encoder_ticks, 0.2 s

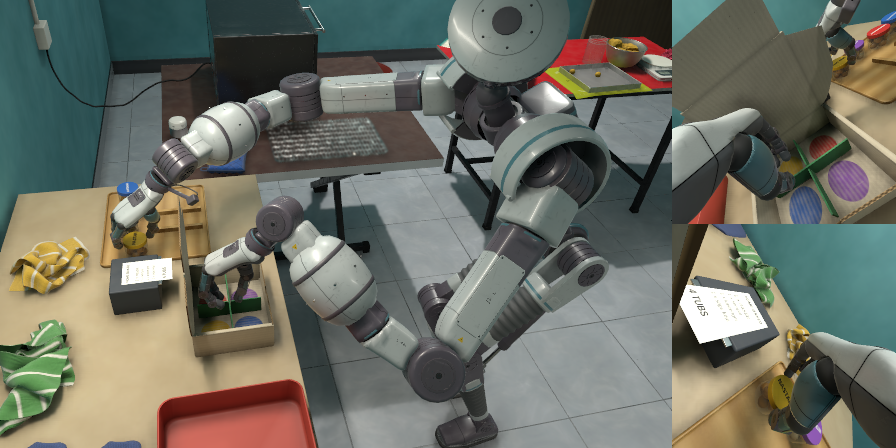R joints 110 28 -82 69 50 -57 20, 998 -134 59, 13 -26 -96, 91 41 1, 38, tips 21 19 153, 21 100 155, 9 54 93. L joints 72 27 -30 110 24 -97 32, 780 149 91, 1 3 -100, -100 5 0, 20, tips 22 -38 153, 30 -78 155, 5 -78 155. Torso joints 363. Base. Camera 803 1108 1047, -21 -76 -62, -97 22 5
3296,2364,1119,2837,2623,1394,2276,38,21,19,153,21,100,155,9,54,93,2862,2351,1711,3302,2326,939,2409,20,22,-38,153,30,-78,155,5,-78,155,363,0,0,2048

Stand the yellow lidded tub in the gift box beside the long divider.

3296,2364,1119,2837,2623,1394,2275,33,21,21,153,21,95,155,9,54,92,2888,2346,1719,3307,2339,906,2406,19,22,-38,153,30,-78,155,6,-78,155,363,0,0,2048
